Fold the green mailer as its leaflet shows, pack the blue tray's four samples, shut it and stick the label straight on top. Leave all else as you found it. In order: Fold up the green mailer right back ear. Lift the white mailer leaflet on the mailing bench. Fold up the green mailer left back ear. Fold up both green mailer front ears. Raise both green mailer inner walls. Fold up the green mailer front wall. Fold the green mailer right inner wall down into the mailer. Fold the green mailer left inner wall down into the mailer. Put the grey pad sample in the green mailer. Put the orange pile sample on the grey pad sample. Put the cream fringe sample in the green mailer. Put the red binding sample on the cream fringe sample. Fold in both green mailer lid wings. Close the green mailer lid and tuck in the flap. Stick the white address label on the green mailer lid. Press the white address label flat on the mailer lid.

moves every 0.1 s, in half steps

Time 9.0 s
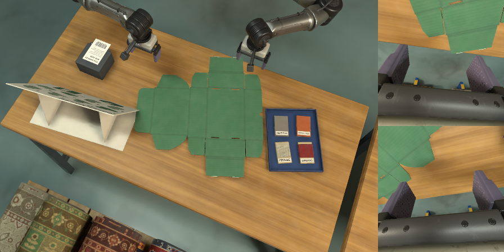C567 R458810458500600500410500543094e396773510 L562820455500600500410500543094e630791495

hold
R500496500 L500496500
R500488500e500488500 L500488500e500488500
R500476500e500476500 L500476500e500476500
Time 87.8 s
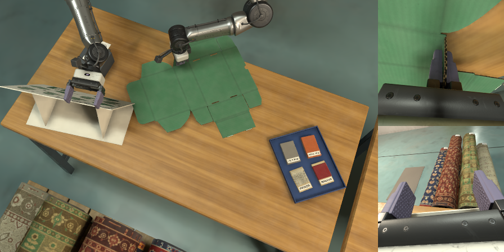C567 R410785391480510403402500521094e400751510 L489858478500600500465500594003e568799498

L495500504
hold
R500500500
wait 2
R502504501
R502510501
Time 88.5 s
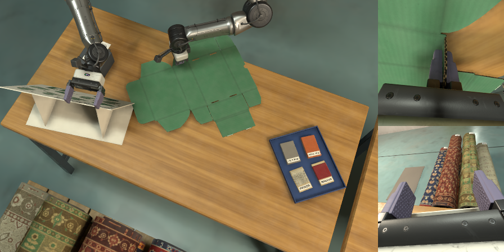C567 R410785391479511403402500521094e400751510 L489857478500600500465500594003e567800498

R501516503500502500500e508504498
R501520503
R501524503500502500500
R500526504500502500500
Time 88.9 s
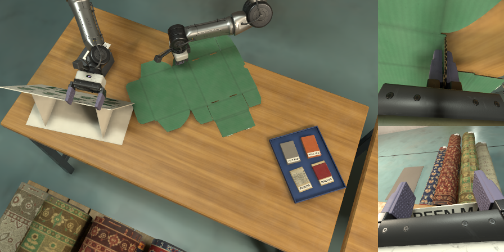C567 R410789392478511403402500522094e402753510 L489857478500600500465500594003e567800498

R501518503500502500500
R501512503
R502508501
hold
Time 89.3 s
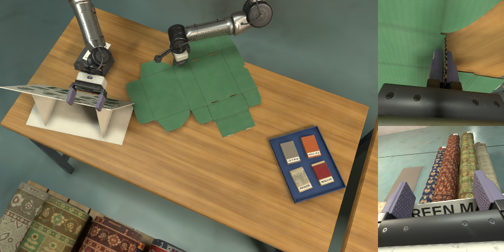C567 R410791392477510403403500523094e403755510 L489857478500600500465500594003e567800498

hold
R501510503
R501516503
R501522503
R501528503
R502534505
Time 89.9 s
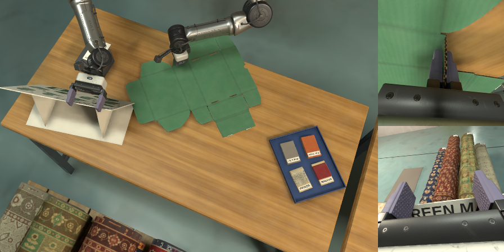C567 R410791391477509403403500523094e404755510 L489858478500600500465500594003e567800498

R503538506
R502542508
hold
R503544511
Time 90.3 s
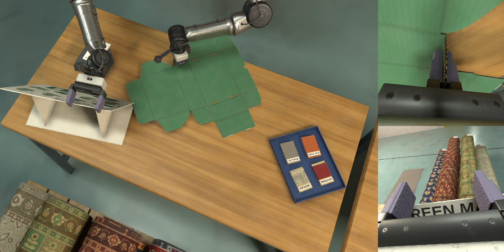C567 R410791391477508403403500523094e405756510 L489858478500600500465500594003e567800498

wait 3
L502500505
L504500509
L508500511
L508502514
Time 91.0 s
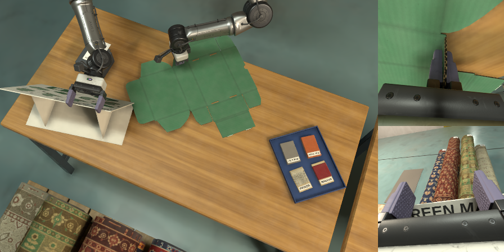C567 R410791390477508403403500523094e405756510 L489857478499600499465500594003e568800499

L504502518500494500500
L497502526503488499500
L484504537503480499500
L471504545504472500500
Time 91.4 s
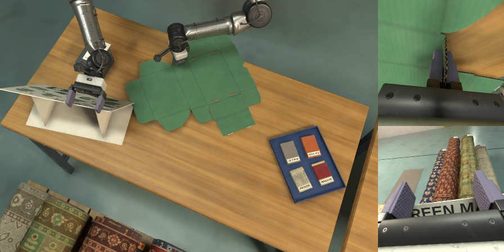C567 R409791390478508403403500522094e405756510 L487857479499600498460501592003e567801500

L461504554504466500500
R505546516 L458504557504462500500
L459506555504464500500
L462506552506468501500
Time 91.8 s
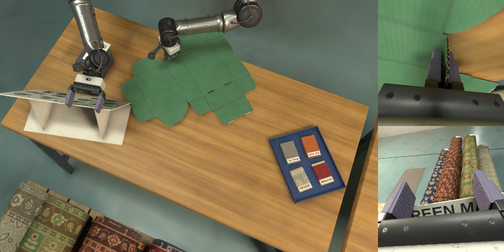C567 R409791390480508402402500520094e404756510 L477857486499600497442502581006e558806505

R507548515 L473504545506474501500
R507548515505506498500 L484504537506482501500
L497506530
L503506527504492500500
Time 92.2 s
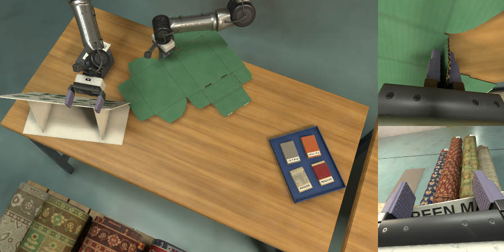C567 R409791390480508402402500520094e404756510 L472857489499600498434501576007e553808508

hold
hold
R508542518 L510504519504498500500
R508536523 L509504516504504500500
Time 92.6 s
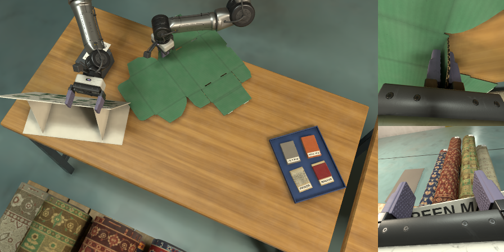C567 R409792390479508403402500521094e404756510 L471857489499600498435501576007e553808508

R509522525 L508506511504512500500
R510506524 L506506506503516499500
R508494527 L501502498500512500500
R508484527504500502500 L498500492499508502500
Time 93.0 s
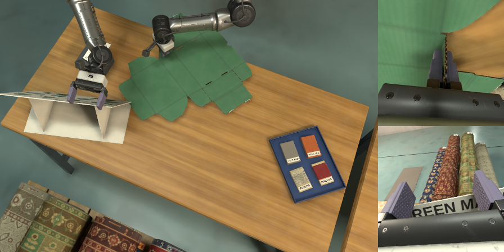C567 R411791394478510403403500522094e399755511 L472858490500600500444500583003e552807505

R504478530506498506500 L497500494499504502500
R505482537508496511500e447470517
R508494552508492514500e443470521
R510502560511490517500
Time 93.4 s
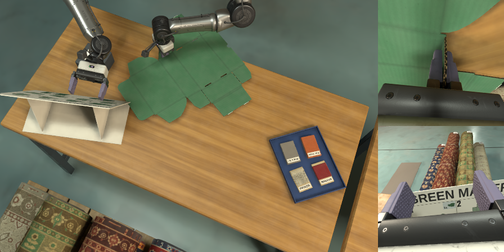C567 R412788402480513403402492519094e388750515 L472857489500600500445500584003e552807505

R510504556514490521500 L500502500
R511506547515488522500 L503502499
R511508534516486525500 L509502496499502502500
R510510519517486527500e489466499 L513500493500504500500
